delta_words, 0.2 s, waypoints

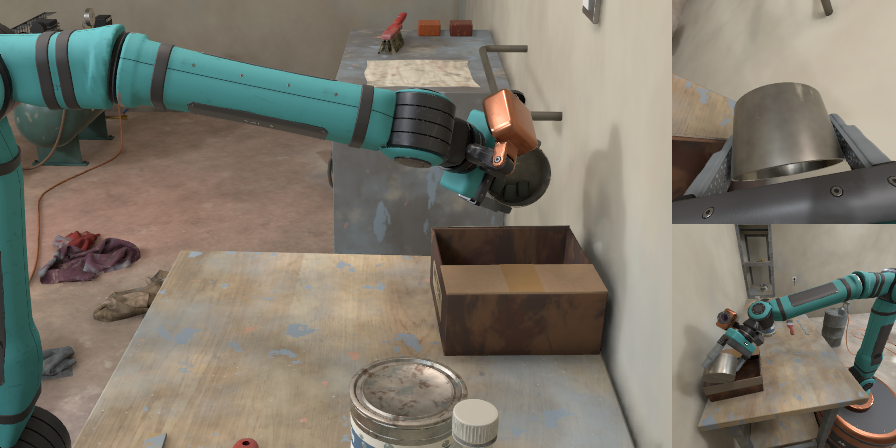R 250 449 1158, 68 49 54, 40 -87 28, 91. Camera 1498, -1 41 91, 100 1 0

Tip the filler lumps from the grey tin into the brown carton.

R right 1 up 2 near 9 tipaway 14 cw 4 tipleft 1 close 10
